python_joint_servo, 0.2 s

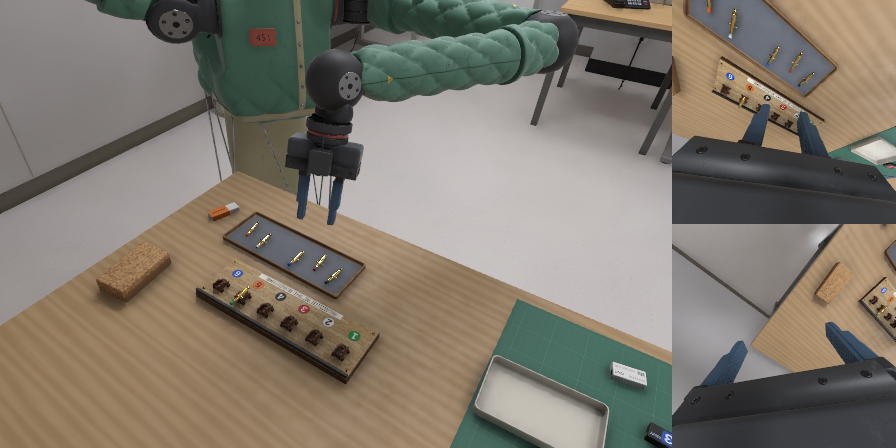R joints -20 120 22 100 117 -84 20, 691 -568 299, 0 0 -100, 0 100 0, 110. L joints 93 25 -88 104 82 -78 49, 765 -94 137, 23 -21 -95, 51 86 -6, 39. Torso joints 540. Camera 1333 -269 602, -73 27 -63, 32 95 3
right.servo_j([-0.350, 2.097, 0.387, 1.748, 2.050, -1.471, 0.347])
right.gripper.move(0.110)
left.servo_j([1.617, 0.431, -1.528, 1.809, 1.426, -1.367, 0.863])
left.gripper.move(0.039)
torso.move(0.540)

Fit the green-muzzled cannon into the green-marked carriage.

right.servo_j([-0.350, 2.096, 0.390, 1.748, 2.049, -1.474, 0.348])
left.servo_j([1.590, 0.359, -1.537, 1.747, 1.361, -1.283, 0.760])
left.gripper.move(0.029)
